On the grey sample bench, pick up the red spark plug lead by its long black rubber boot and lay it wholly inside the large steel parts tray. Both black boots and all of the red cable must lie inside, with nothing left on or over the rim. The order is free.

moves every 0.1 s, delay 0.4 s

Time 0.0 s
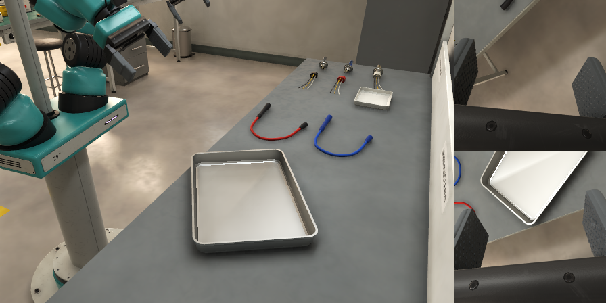C530 R462556435567568471441527424094 L473554562552577463415544473094

hold
L507504496500502502500
L519509490499506504500
L529514485499510506500
L533516483499512507500
L536519480499512508500
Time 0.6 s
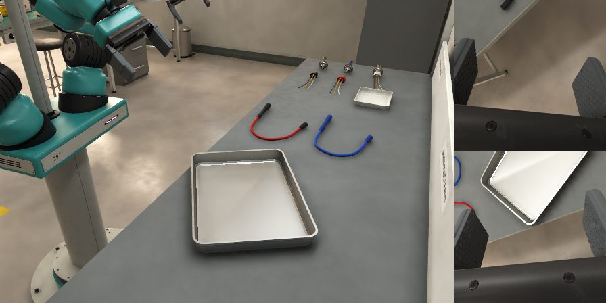C530 R461556435567568471441527424094 L473554562552577463414544473094

L537521479498513509500
L539524479498514509500
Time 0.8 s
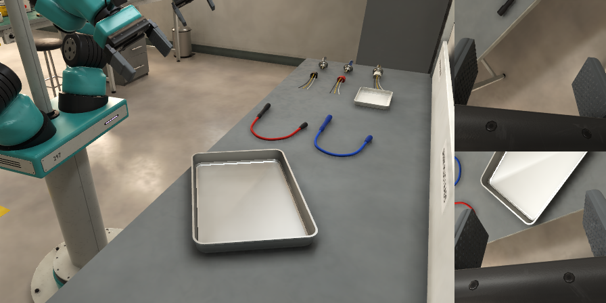C530 R461556435567568471441527424094 L478557559547579459412541477094

L538524480498515509500
L537526480498515509500
